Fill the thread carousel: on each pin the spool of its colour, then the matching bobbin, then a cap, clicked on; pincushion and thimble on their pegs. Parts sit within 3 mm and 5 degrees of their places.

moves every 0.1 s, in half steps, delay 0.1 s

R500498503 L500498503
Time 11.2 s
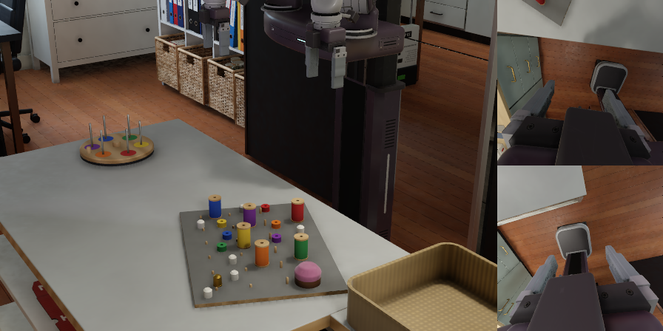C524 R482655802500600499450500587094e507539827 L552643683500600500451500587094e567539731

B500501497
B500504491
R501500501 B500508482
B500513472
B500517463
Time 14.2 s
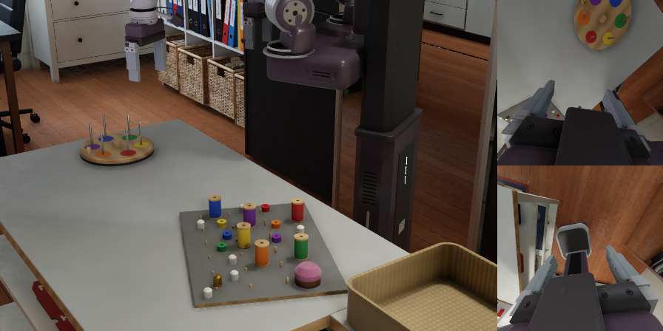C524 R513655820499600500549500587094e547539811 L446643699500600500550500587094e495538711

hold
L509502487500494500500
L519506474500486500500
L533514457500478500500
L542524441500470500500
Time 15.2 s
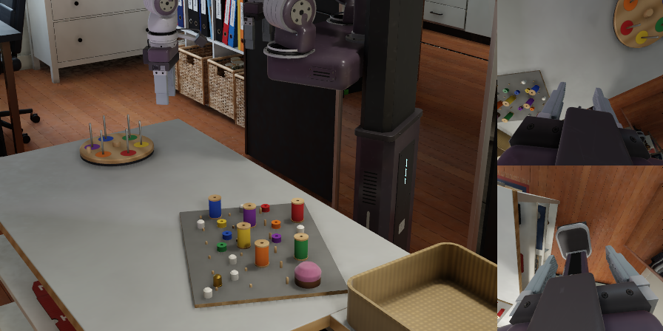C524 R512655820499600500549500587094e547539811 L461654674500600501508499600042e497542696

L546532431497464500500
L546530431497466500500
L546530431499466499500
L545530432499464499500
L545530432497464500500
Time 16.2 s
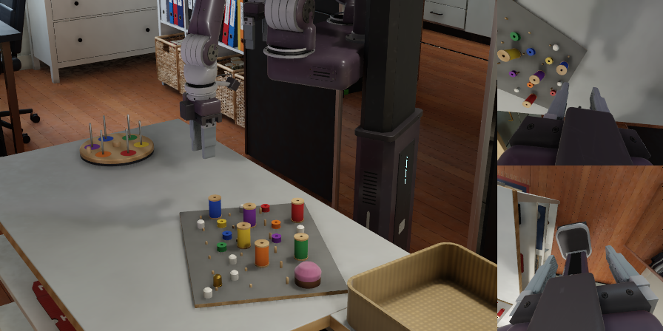C524 R513655820499600500549500587094e547539811 L485673636500600501444499583042e503557668

L534552449499472499500
L522544468499482499500
L509532487
L503516497
hold
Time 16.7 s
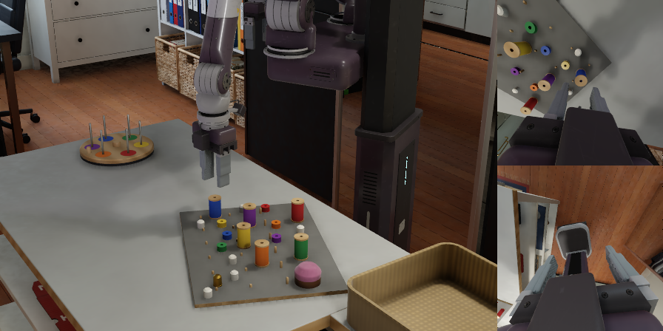C524 R513655820499600500549500587094e547539811 L490684628500600500433500574042e505566659

hold
hold
hold
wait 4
L500512503
L497528503500500503500
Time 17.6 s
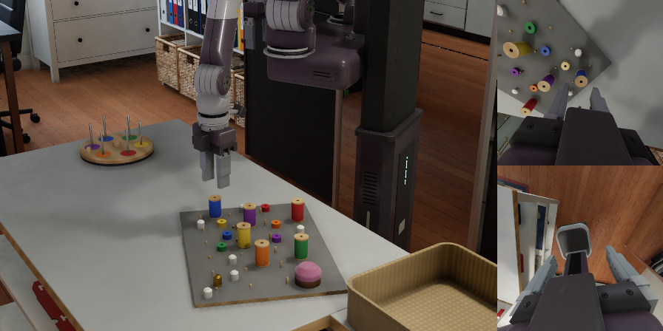C524 R513655820499600500549500587094e547539811 L490684628500600500433500574042e504567659

L496538502500502503500
L499540501
L500540500
L500536500
L501526501
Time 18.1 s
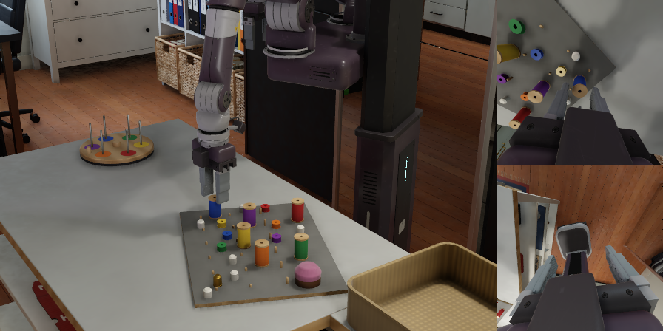C524 R513655820499600500549500587094e547539811 L489695628499600501434499575042e502576655

L500516503
L500506503
hold
hold
L501498501500500500460
L501498501500500500460
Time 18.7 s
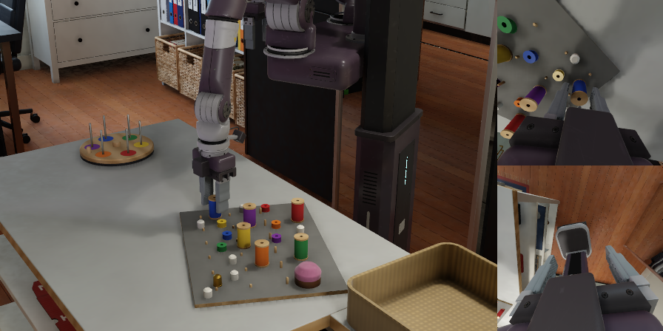C524 R513655820499600500549500587094e547539811 L489699628499600500434499575042e502578655

L501498501500500500460
L501498501500500500490
L501498501500500500490
L501498501500500500490
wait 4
L500480506
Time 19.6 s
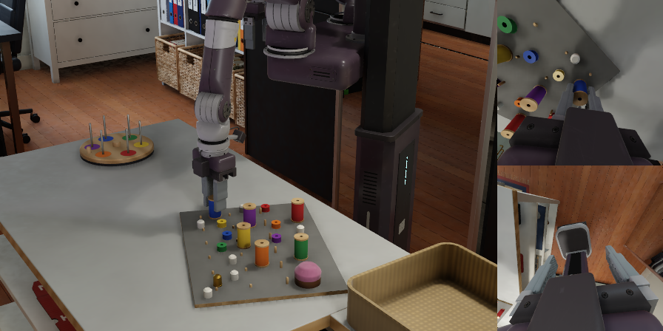C524 R513655820499600500549500587094e547539811 L489699628499600500434499575026e502578655

L493458513500502500500
L476448538500506500500
L457448564500508500500
L446460578500510500500
L442470585500512500500
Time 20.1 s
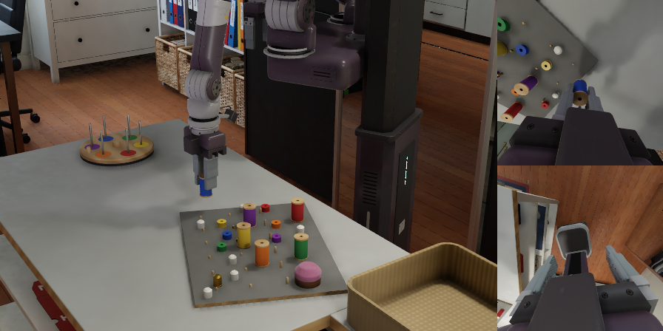C524 R513655820499600500549500587094e547539811 L480687641500600499438500579026e496567665

L440480587501512501500
L439484588501514501500
L439486588501514501500
L439486588501512501500
L438486590501512501500
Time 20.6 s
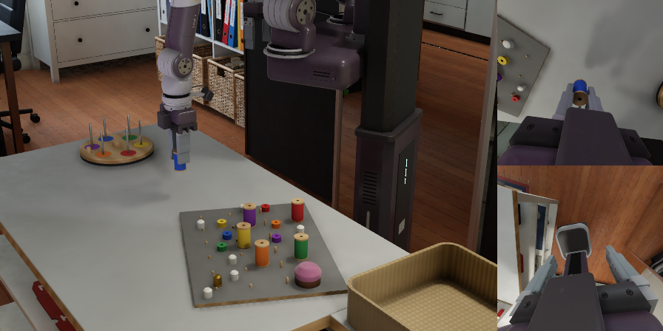C524 R512655820499600500549500587094e547539811 L464683664499600499448501585026e485561681

L439486588503512500500
L439486588501512501500
L439486588501512501500
L439484588501514501500
L439484588501514501500
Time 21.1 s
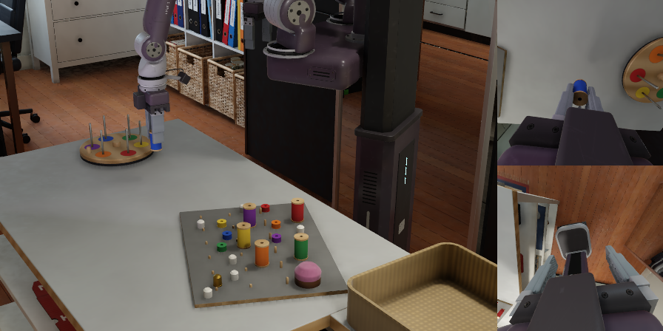C524 R512655820499600500549500587094e547539811 L447679688500600499459501591026e476560699

L439486588501512501500
L439486588501512501500
L439486588501512501500
L439486588501512501500
L441486590501512501500
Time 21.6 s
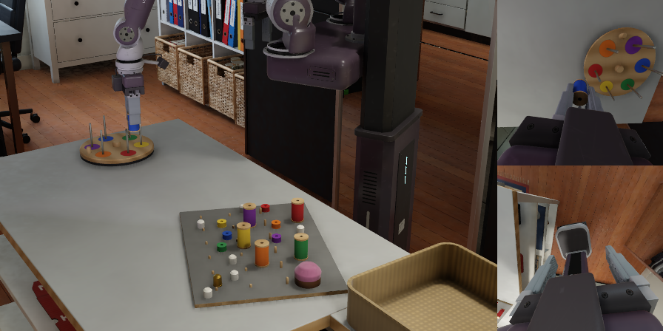C524 R512655820499600500549500587094e547539811 L430676712500600499469501595026e470562715

L439486591501512501500
L438486590501514501500
L440490587501514501500
L442494582501512501500
L449500575501510501500
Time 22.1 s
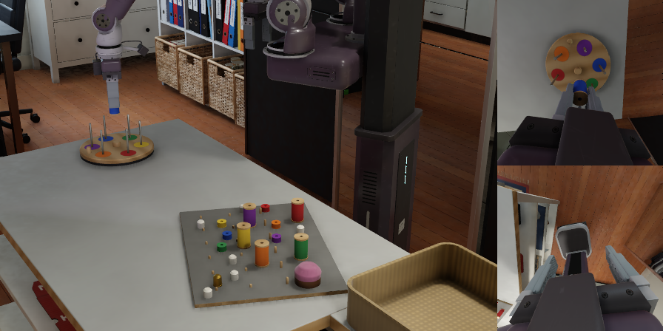C524 R512655820499600500549500587094e547539811 L413673736500600499481501598026e464570729

L465508552501508501500
L481514529
L492508512
hold
hold
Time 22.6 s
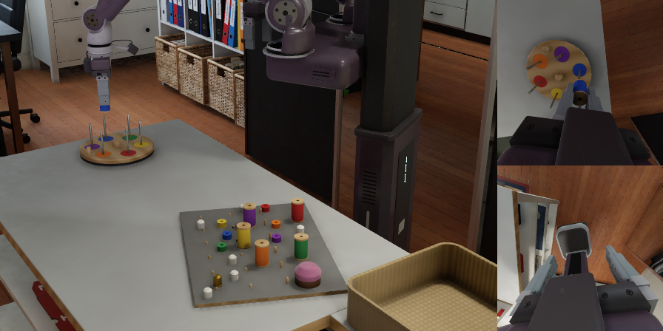C524 R512655820499600500549500587094e547539811 L407675743499600500484500599026e462576733

hold
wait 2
L503498500
L504498498
hold
hold
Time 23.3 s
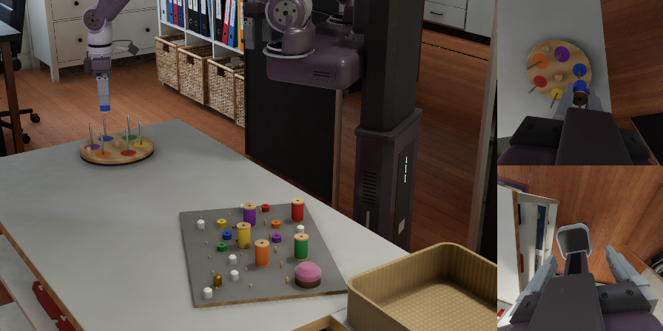C524 R512655820499600500549500587094e547539811 L408675743499600500484500599026e462575733

hold
L497506497
L493514493
L494514495
L500508497
L503506500
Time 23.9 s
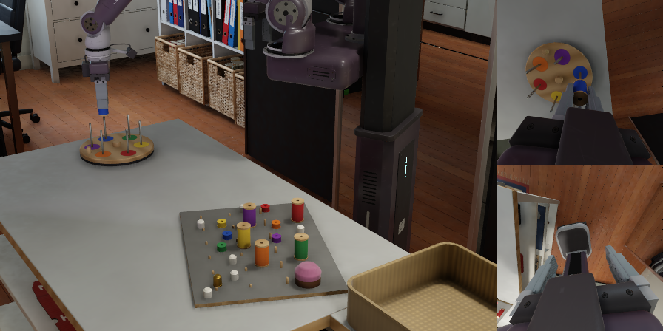C524 R512655820499600500549500587094e547539811 L406678742500600500484500599026e460579733

L504504501
L503504500
hold
hold
hold
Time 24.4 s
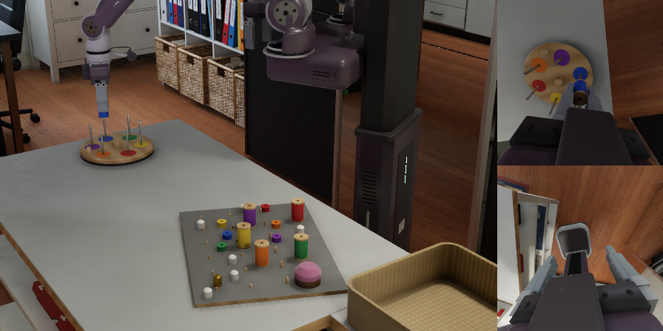C524 R512655820499600500549500587094e547539811 L406680742499600500484500599026e460579733

L503514500
L503532500
L503550500
L503556500
L503550500
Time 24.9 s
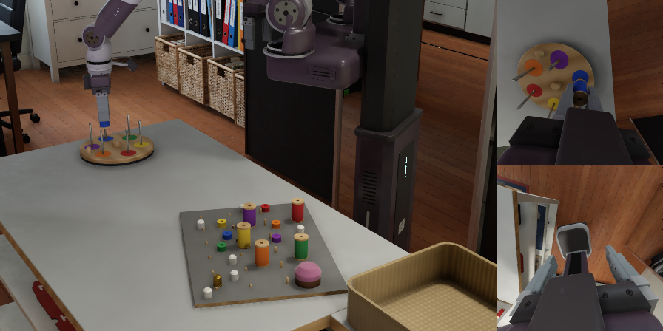C524 R512655820499600500549500587094e547539811 L406690742500600500484500599026e458587733

L503536500
L503518500
L503506500501500501511
hold
hold
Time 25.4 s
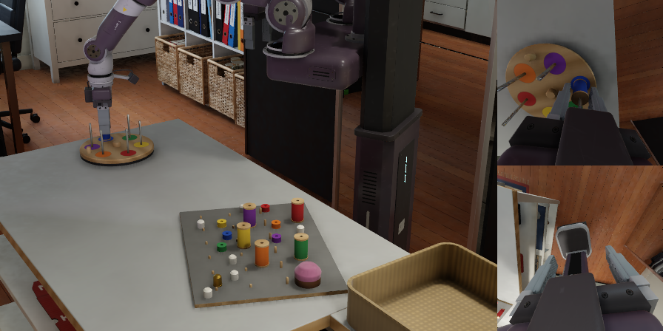C524 R512655820499600500549500587094e547539811 L406696742499600500484500599037e457591733

hold
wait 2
L503478500
L503452500
L507424496
L514410485500498500500
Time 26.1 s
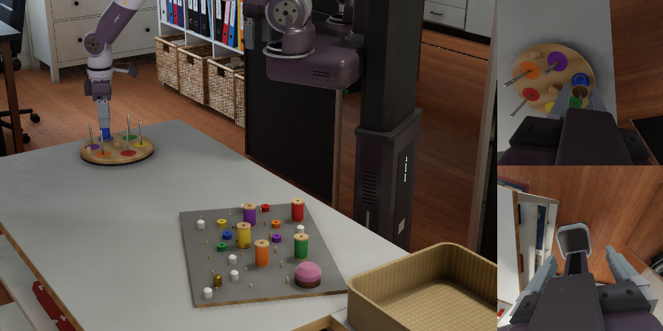C524 R512655820499600500549500587094e547539811 L407686742499600500484500599037e459583733

L534424461499492499500
L555448436500488497500
L564470423501486499500
L570484417500484500505
L571492416499484499500
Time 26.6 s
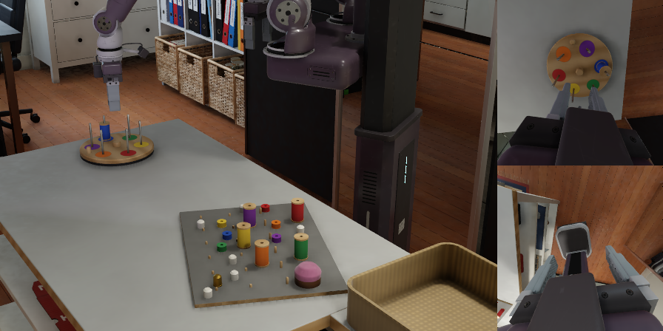C524 R512655820499600500549500587094e547539811 L420674725498600501473499596042e467565723

Re500500500 L571496416499484499500e521464451
L571498416499484499500
L571500416499484499500
L572500414499484499500
L574498416499484499500
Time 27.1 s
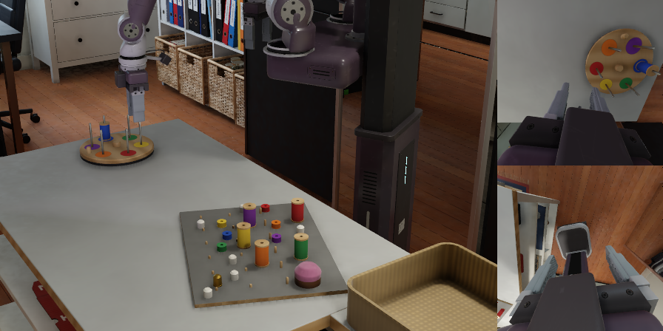C524 R512655820499600500549500587094e547539811 L439674702499600501459499591042e474557708

L572498417499484499500
L572498417499484499500
L572498417499484499500
L571500416499484499500
L571500416499484499500
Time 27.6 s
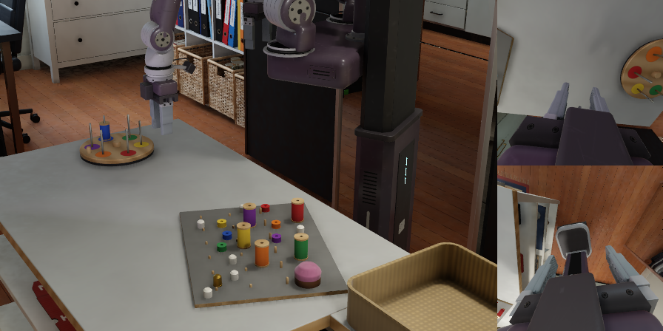C524 R512655820499600500549500587094e547539811 L458674679499600501446499584042e484554693

L572498417499484499500
L572498417499484499500
L571498416499484499500
L571500416499484499500
L572500414497484500500
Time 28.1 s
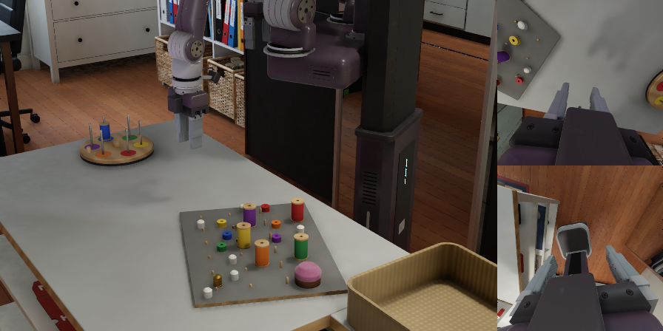C524 R512655820499600500549500587094e547539811 L477674656499600501434498575042e496554677

L571498416497484500500
L571498416499484499500
L571502416499484499500
L571506416499484499500
L568516419499484499500
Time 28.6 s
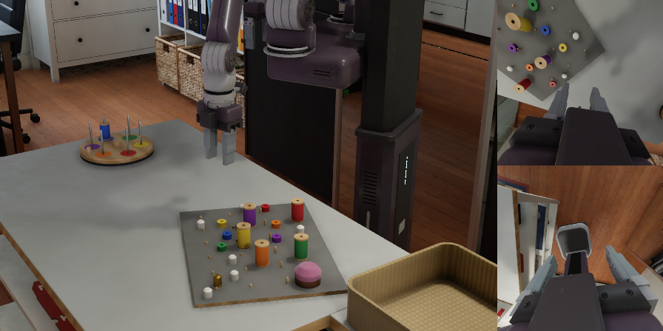C524 R513655820499600500549500587094e547539811 L496674633498600501423498564042e510557665

L565528422499486499500
L555546436497488497500
L541558453497490497500
L522552474
L508538491
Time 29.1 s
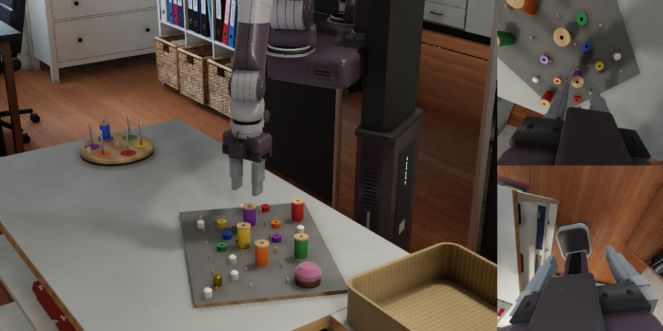C524 R513655820499600500549500587094e547539811 L508688617499600501417499556042e517571653

L503520500
hold
hold
hold
hold
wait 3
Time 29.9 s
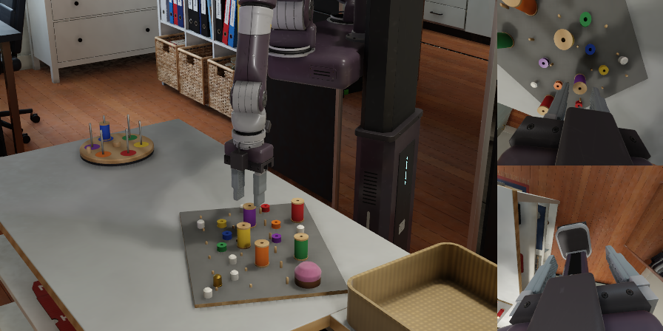C524 R513655820499600500549500587094e547539811 L508689617499600500417500556042e517573652

L500512503
L502526504
L502532504
L500534503
L500528503
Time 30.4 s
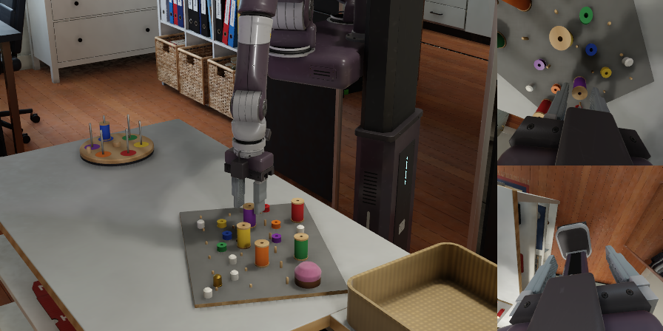C524 R513655820499600500549500587094e547539811 L508696617500600500417499556042e516578650

L500516503
L500506503
L501500501
hold
L501498501500500500460
L500498500500500500460
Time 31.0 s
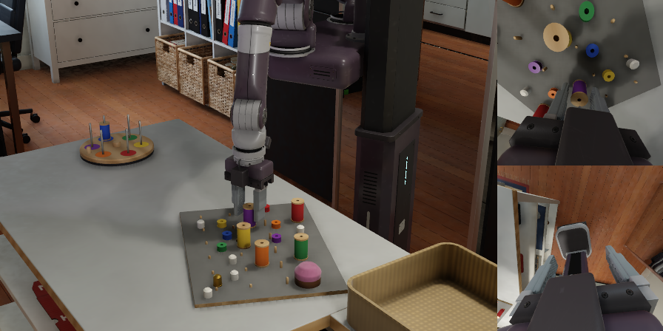C524 R513655820499600500549500587094e547539811 L508699618500600500417499556040e516580649

L500498500500500500460
L500498503
hold
hold
hold
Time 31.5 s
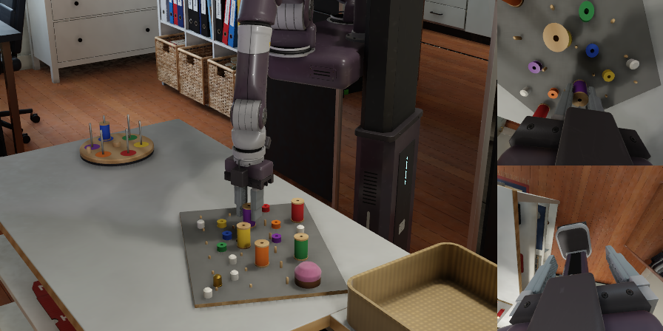C524 R513655820499600500549500587094e547539811 L508699618500600500417499556028e516580649

L497478503
L489458512500502500500
L470450535500506500500
L448450558500510500500
L433460571500512500500
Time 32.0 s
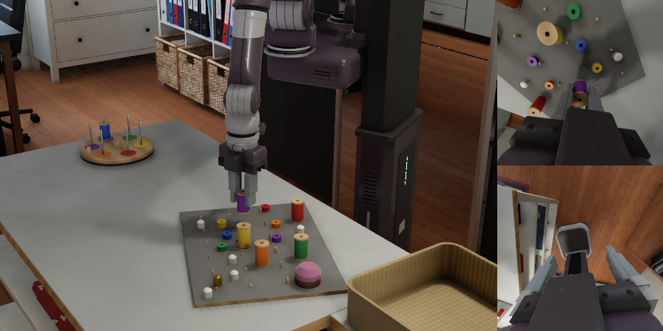C524 R513655820499600500549500587094e547539811 L501689624500600499420500559028e512570655

L426474576501514501500
L425482577501514501500
L425486577501514501500
L425486577501514501500
L425488580501514501500
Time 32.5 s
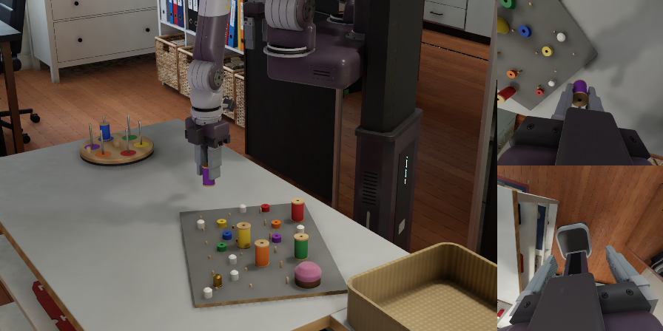C524 R513655820499600500549500587094e547539811 L481684645500600499428500569028e497563668

L425488580501514501500
L425488577501514501500
L425488577501514501500
L426488579501516501500
L426488579501514501500
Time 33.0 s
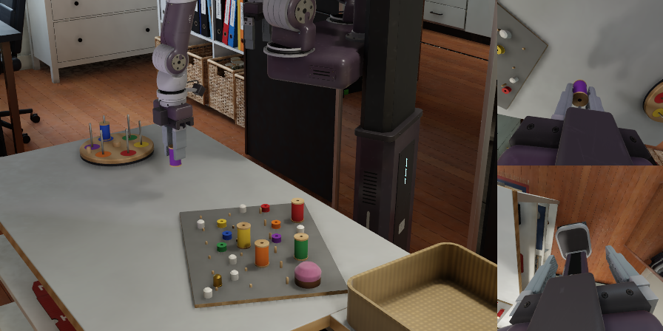C524 R512655820499600500549500587094e547539811 L460681666500600499438501579028e483561684

L425488577501514501500
L423488579503514500500
L423488579503514500500
L425488580501514501500
L426488579501514501500
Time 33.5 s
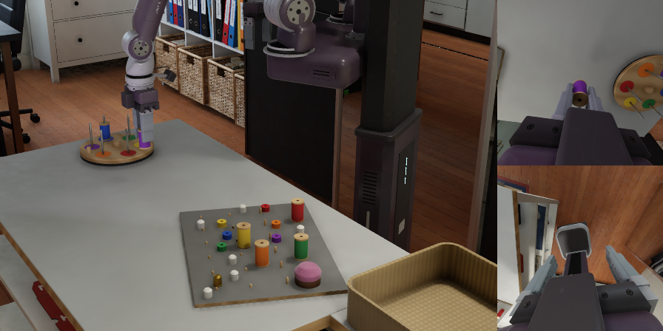C524 R512655820499600500549500587094e547539811 L439678687500600499449501586028e473562699

L426488579501516501500
L425488577501516501500
L426488579501514501500
L426488579501514501500
L426490579501514501500
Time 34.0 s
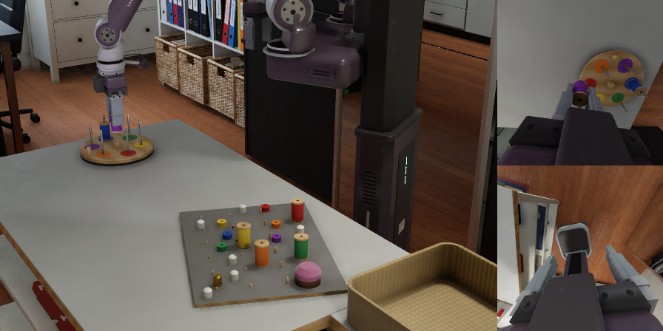C524 R512655820499600500549500587094e547539811 L418675708500600499462501592028e465568713

L427492577501514501500
L430496574501514501500
L438502566501512501500
L459510547500508503500
L478514526500504503500
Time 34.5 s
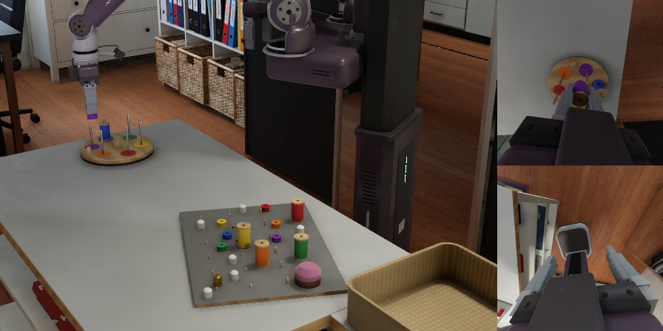C524 R512655820499600500549500587094e547539811 L401676726500600499472501596028e458580723

L490508510
hold
hold
hold
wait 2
L504498501
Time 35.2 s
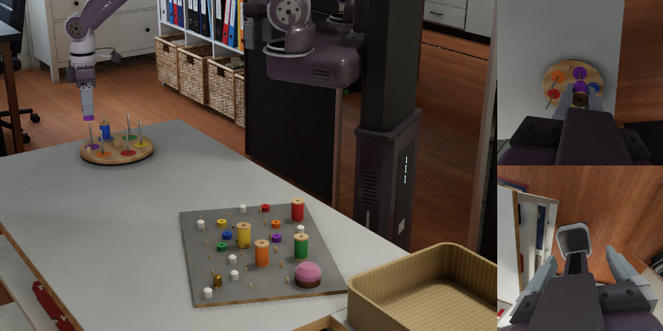C524 R512655820499600500549500587094e547539811 L399677727500600500473500596028e458582724

L506498500
hold
hold
hold
L503502500
L503504500
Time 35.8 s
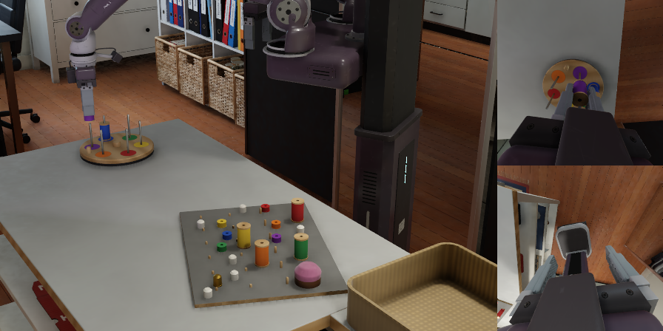C524 R512655820499600500549500587094e547539811 L400677727500600500473500596028e458582724

L503506500
L503506500
L503506500
L503504500
L503502500
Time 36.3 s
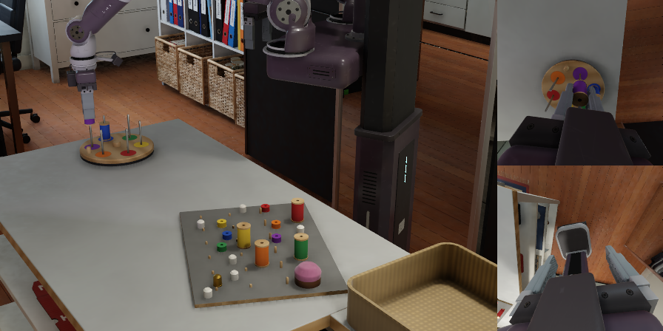C524 R512655820499600500549500587094e547539811 L400680727500600500473500596028e457584724

hold
hold
L504514501
L504534501
L501550501
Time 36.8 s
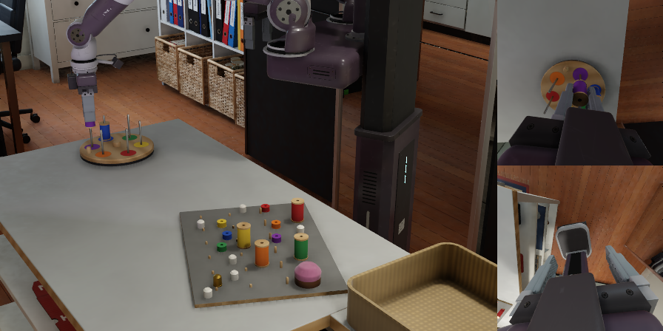C524 R512655820499600500549500587094e547539811 L400684727499600500473500596028e456586724

L501556501
L503550500
L503534500
L503518500
L503506500500500500510
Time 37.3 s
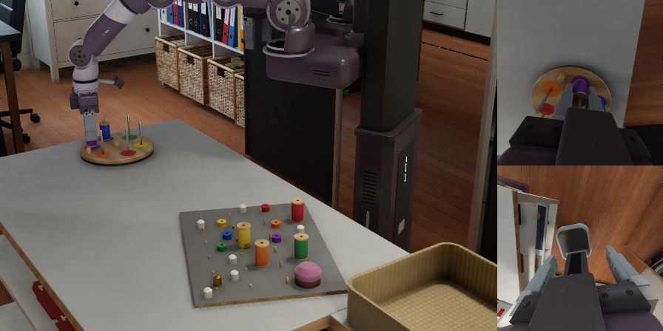C524 R512655820499600500549500587094e547539811 L400696727500600500473500596028e455596724

L501500501
hold
hold
hold
L503476500
L504452498
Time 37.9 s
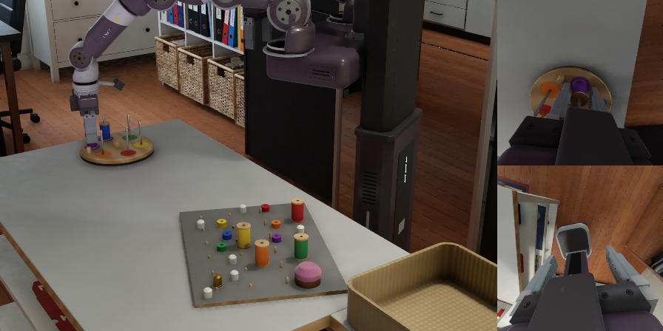C524 R512655820499600500549500587094e547539811 L400696727500600500473500596038e455595724

L506424497
L512412490
L531422464500494500500
L550444438500490500500
L563466424501488499500
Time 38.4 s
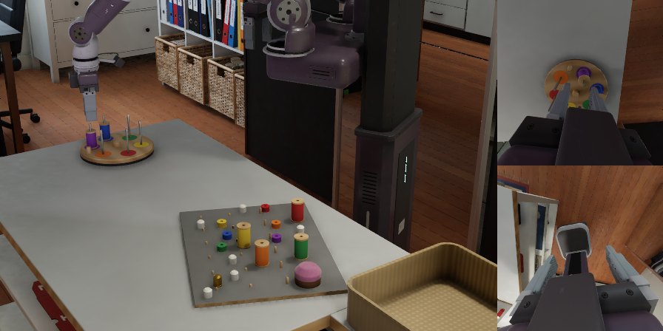C524 R512655820499600500549500587094e547539811 L404677722499600500470500595038e461575720

L570482417501486499504
L571492416499486499500
L570498417499488499500
L570498417499488499500
L570498417499486499500
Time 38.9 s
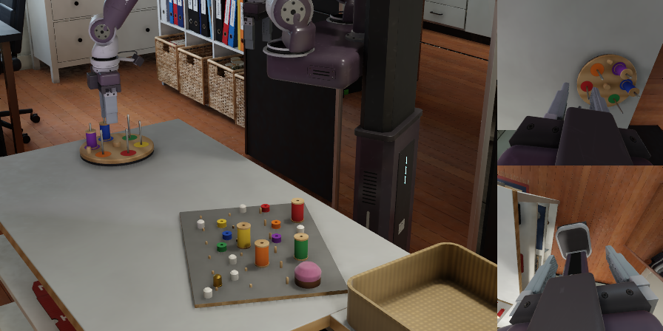C524 R512655820499600500549500587094e547539811 L422674699499600501459499591042e469564706

L571500416499486499500
L571500416499486499500
L570498417499486499500
L571498416499488499500
L571498416499488499500
